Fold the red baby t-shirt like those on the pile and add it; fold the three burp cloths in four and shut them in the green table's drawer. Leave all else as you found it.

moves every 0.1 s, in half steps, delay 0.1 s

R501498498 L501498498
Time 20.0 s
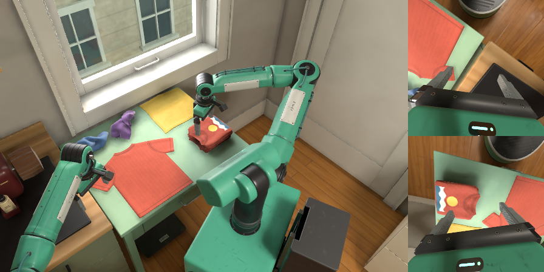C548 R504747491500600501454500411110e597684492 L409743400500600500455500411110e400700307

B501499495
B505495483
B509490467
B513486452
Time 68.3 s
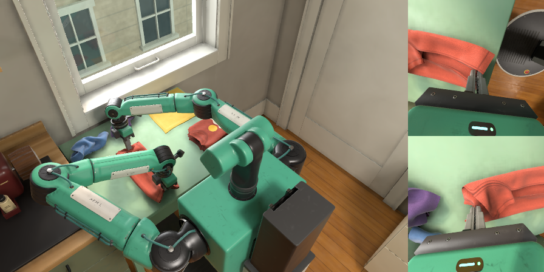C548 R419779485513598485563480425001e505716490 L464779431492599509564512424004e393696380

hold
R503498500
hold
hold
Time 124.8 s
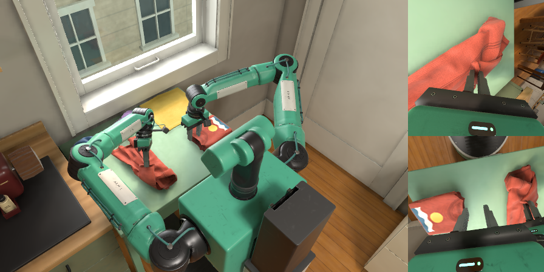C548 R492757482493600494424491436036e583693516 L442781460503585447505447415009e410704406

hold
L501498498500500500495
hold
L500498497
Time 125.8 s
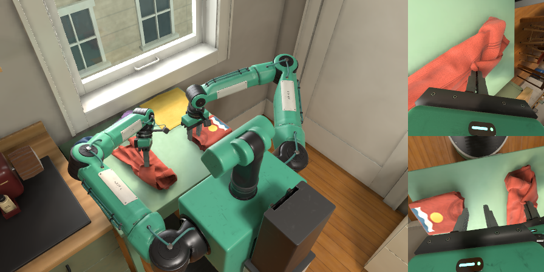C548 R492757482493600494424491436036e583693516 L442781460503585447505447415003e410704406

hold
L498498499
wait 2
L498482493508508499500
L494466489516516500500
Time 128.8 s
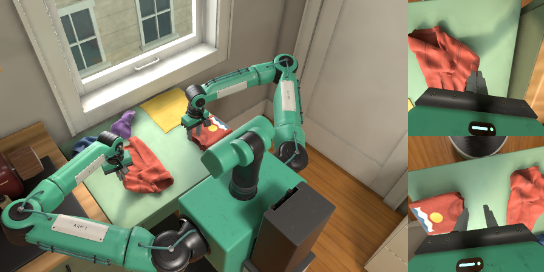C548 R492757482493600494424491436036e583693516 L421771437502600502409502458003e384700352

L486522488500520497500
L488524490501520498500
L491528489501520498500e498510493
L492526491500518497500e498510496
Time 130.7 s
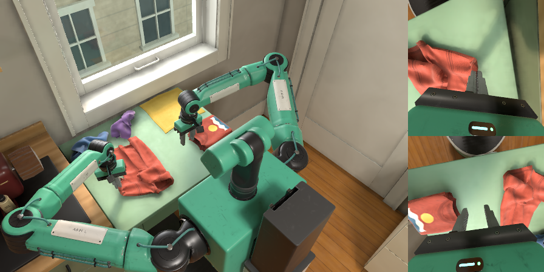C548 R484758476493600499424494435039e573691516 L417781433513599494403511478003e382706349

R459506465509500502500 L500506497489502488500
R459506468509500502500 L498506496488502487500
R458508469507502504503 L497504497488500487500
R460508470507502504500 L498504499489500488500
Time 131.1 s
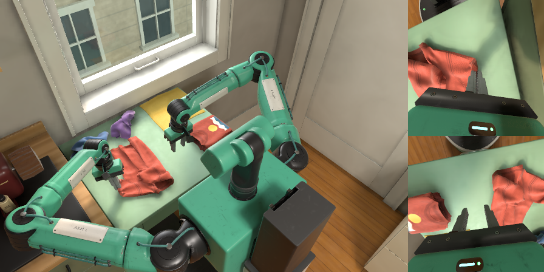C548 R475760469492600505424497435040e559688513 L416783433522596485404519478003e383709352

R461510469506500502500 L498504499489500488500
R461510472506500502500 L497506497486500488500
R461512472507500504503e445496481 L497506497486502488500
R463512473507500504500e446496480 L500506497488502487500
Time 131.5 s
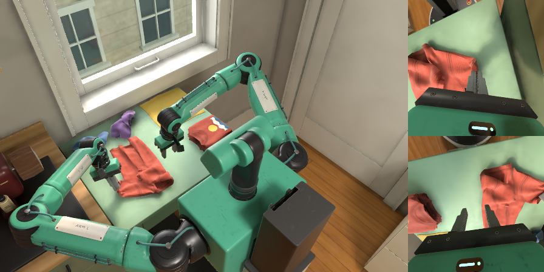C548 R465762462490599510424499436045e546688510 L415784432531592476406525475003e383711355

R464512474507500504500e450500481 L500504497489500488500
R464512477506500505500e455504482 L498502499
R464512477506500505500e455508482 L501498498498500499500
R466514476506500505500e455508479 L501498498
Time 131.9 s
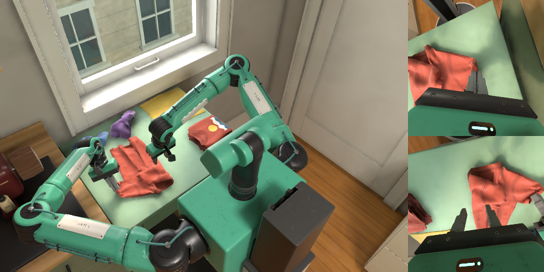C548 R457765457487598515424500436045e535687506 L414785432537588470408530474003e383714358

R463516476506500505500e455510479
R459518478505500507500e456510478
R460520479505500507500
R463522481508500507500
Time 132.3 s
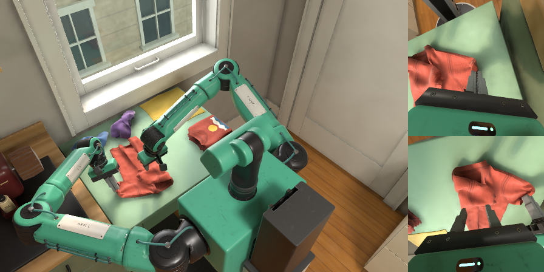C548 R448769452484597519423500436045e525688501 L414785432537588470408530474003e383714358

R469522484506500505500
R474524488505498504500
R478524495
R486524498500500503500
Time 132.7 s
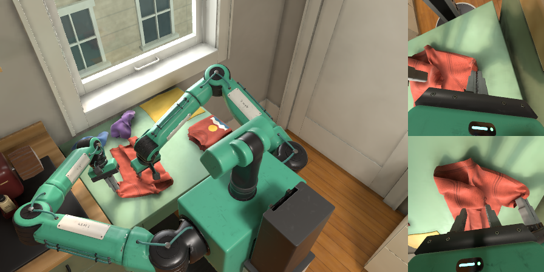C548 R441775449481595523424501435045e517691496 L414785432537588470408530474003e383714358

R490524502
R495526503
R495526503
R495526503e491516498
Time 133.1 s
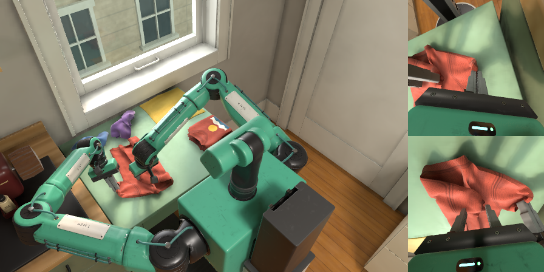C548 R438781449480595523424500435045e514696495 L414785432537588470408530474003e383714358

R496526505e491516498
R499516504e494510498 L503498500
R502504501e497504497
Re498504499
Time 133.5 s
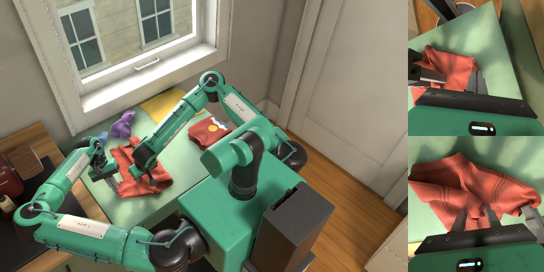C548 R437786450480595523424500435045e513698495 L414785432537588470408530474003e383713358

hold
hold
R503498500500500500490
hold
hold
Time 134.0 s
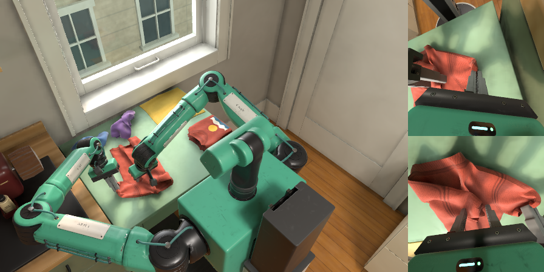C548 R437785450480595523424500435040e513698495 L414785432537588470408530474003e383714358

R503498500502500501497
hold
R501498498500500500500
hold
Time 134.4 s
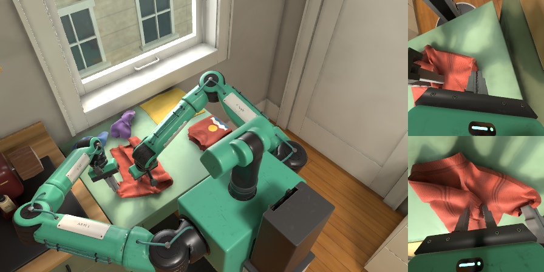C548 R437785450480595524424500435032e513698495 L414785432537588470408530474003e383714358

R503498500500500500490
hold
hold
hold
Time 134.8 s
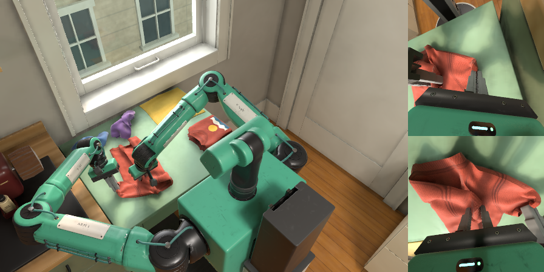C548 R437785450480595524424500435022e513698495 L414785432537588470408530474003e383714358

R502500501500500500490
hold
R503498500500500500497
hold
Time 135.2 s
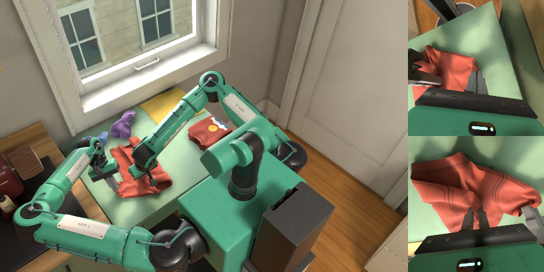C548 R437786450480595524424500435009e513698495 L414785432537588470408530474003e383714358

R501498498500500500495
hold
hold
R503498500
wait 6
R504498501
hold
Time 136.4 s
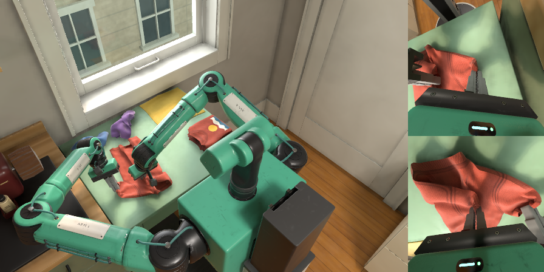C548 R437785450481595524424500435004e512698494 L414785432537588470408530474003e383714358

hold
hold
hold
R506478502497500500500
R509458505494498500500
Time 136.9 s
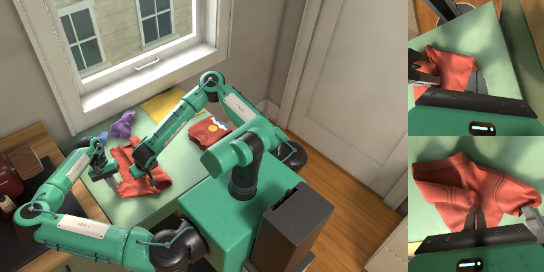C548 R438785450481595523424500435004e513698495 L414785432537588470408530474003e383714358

R510452506493498499500
R512456508493498499500
R513458509493498499500
R516462509494496500500e528480514
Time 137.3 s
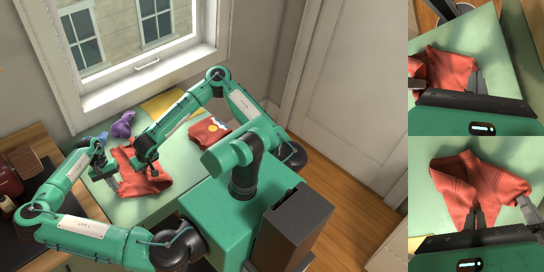C548 R439775452481596518425497434004e518695498 L414785432537588470408530474003e383714358

R518466510494496500500
R516470512493496499500
R517476514493496499500
R518482513494494500500
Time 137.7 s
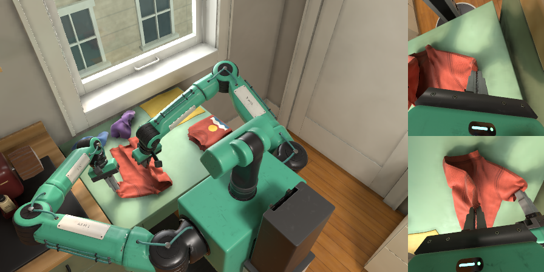C548 R442769454480597513427494432004e524691501 L414785432537588470408530474003e383714358

R522488514493494499500 L503496500502500501500
R524490518493494499500 L503496500505500504500
R526492519493492499500 L503494500506500505500
R529494522493492499500 L503494500506500505500
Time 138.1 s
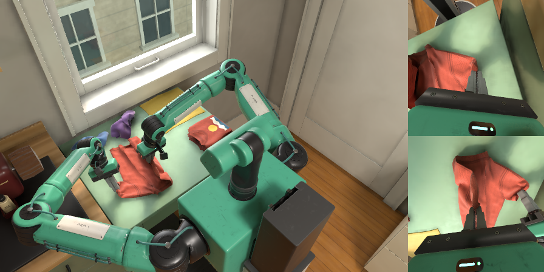C548 R447766458480598507430491429004e531692505 L414785432535589472408529475003e383713358

R532494525493490499500 L503494500507498504500e500490497
R533494526493490502500 L503494500507498504500
R533494526493490502500e548508521 L503492497509500505500
R536494526493488499500e550506519 L501490498512500508500
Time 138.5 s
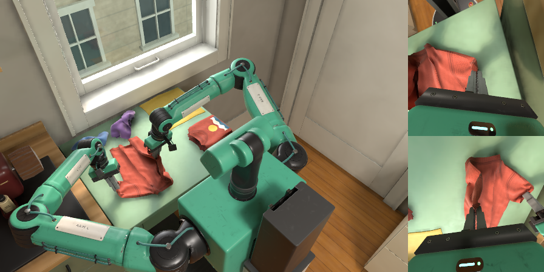C548 R453765464479598500435487425004e541694510 L415784432533592477407527475003e383711355

R536496526493488499500e547510516 L501490498511498509500
R533498526494490500500 L503492500511498509500
R530496526496490502500 L503492500513500509500
R530498523496490502500 L504492498513500509500
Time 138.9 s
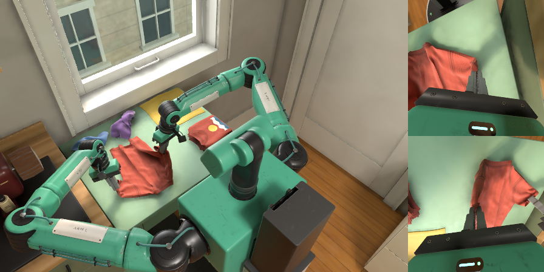C548 R460765470480598494442483420004e552696514 L415782432526595485405523477003e382709351

R529500522494490500500 L504488498515498510500
R529502522496490499500 L503488500515498510500
R527506521497492500500 L503488500515498510500
R527512521496492502500 L501490498516498512500
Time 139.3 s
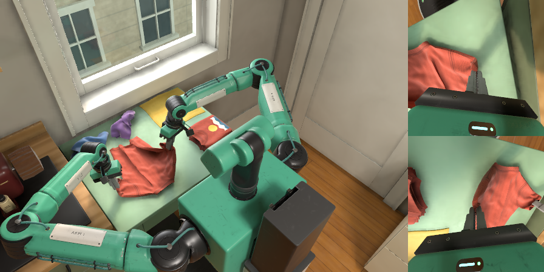C548 R466765475480597489448480417004e561699516 L415780432519598496404518478003e382708346

R527516521496490502500 L501488498518498513500
R524518521496490502500 L503488500516500512500
R524520521497492503500 L503492500510500506500
R524522521497492503500e530512502
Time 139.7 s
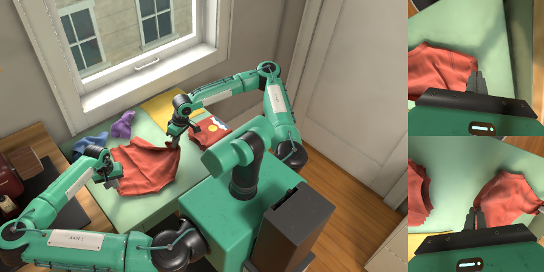C548 R472769479480597485454477414004e569703518 L415778432511599508403513479003e382706340

R526524519499492502500e527516502 L501498498
R523522517499494502500e524520502
R513514509499496502500e514514502
R505504504e503502500
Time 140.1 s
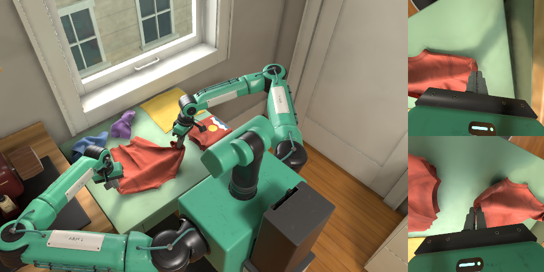C548 R476774484479596483459475412004e576706518 L415778432511599509403513479003e382706339

hold
hold
hold
hold
hold
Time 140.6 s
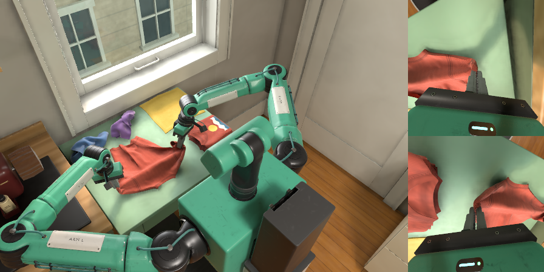C548 R476775484479596482459475412004e577706518 L415778432511599509403513479003e382707339

hold
R502508504496498505500 L500504503501500498500
R502516510492496509500 L499510504503500497500
R501518511492498512500 L500512506505500497500
R502518510494498510500 L500510506505500497500
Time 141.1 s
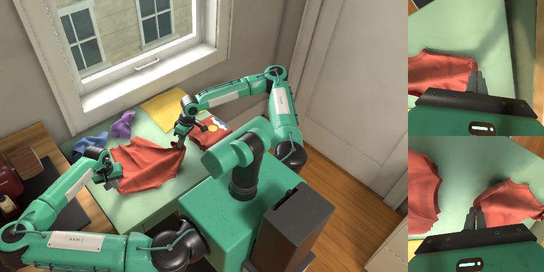C548 R476776485476595479461471412004e579709518 L415780433512599510403514479003e381708340

R502516507494498510500 L500510503504500495500
R503516505494496510500 L502512501505500494500
R505516504494496510500 L500512500505500494500
R504516501494498510500 L501512498505500494500
